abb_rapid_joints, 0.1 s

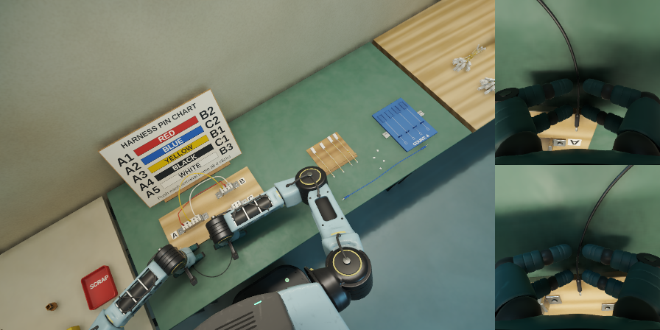R joints 65 23 -89 111 60 -90 3, 367 -18 -2, 8 -1 -100, 9 100 0, 10, tips 19 -13 108, 19 13 108, -19 13 108, -19 -13 108. L joints 57 51 -81 125 59 -87 -11, 368 152 -2, 8 1 -100, -10 100 0, 10, tips 19 13 109, 19 -13 109, -19 -13 108, -19 13 109. Torso joints 636. Base. Camera 125 -95 1056, 39 -11 -92, -51 -85 -12
T_ROB_R: MoveAbsJ [64.6,23.5,-89.1,111.0,60.1,-89.9,2.8], vmax, fine, tool0;
T_ROB_R: g_MoveTo 10.2;
T_ROB_R: Set_thumb [18.6,-13.4,108.2];
T_ROB_R: Set_index [18.6,12.9,108.1];
T_ROB_R: Set_middle [-18.6,13.1,108.1];
T_ROB_R: Set_ring [-18.6,-12.9,108.4];
T_ROB_L: MoveAbsJ [56.9,51.3,-80.8,125.1,59.2,-86.8,-11.5], vmax, fine, tool0;
T_ROB_L: g_MoveTo 9.9;
T_ROB_L: Set_thumb [18.6,13.3,108.9];
T_ROB_L: Set_index [18.6,-12.8,108.8];
T_ROB_L: Set_middle [-18.6,-12.9,108.5];
T_ROB_L: Set_ring [-18.6,12.8,108.8];
Set_torso [635.9];
Set_base [0.0,0.0,0.0];

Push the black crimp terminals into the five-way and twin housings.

T_ROB_R: MoveAbsJ [64.5,23.3,-89.7,111.3,58.9,-89.8,3.6], vmax, fine, tool0;
T_ROB_R: g_MoveTo 7.1;
T_ROB_R: Set_thumb [18.6,-11.8,108.0];
T_ROB_R: Set_index [18.6,11.3,107.7];
T_ROB_R: Set_middle [-18.6,10.5,107.5];
T_ROB_R: Set_ring [-18.6,-10.9,107.9];
T_ROB_L: MoveAbsJ [56.5,51.4,-81.3,125.6,57.6,-86.2,-10.9], vmax, fine, tool0;
T_ROB_L: g_MoveTo 9.8;
T_ROB_L: Set_thumb [18.6,13.2,109.8];
T_ROB_L: Set_index [18.6,-13.0,109.7];
T_ROB_L: Set_middle [-18.6,-12.9,109.4];
T_ROB_L: Set_ring [-18.6,13.0,109.7];
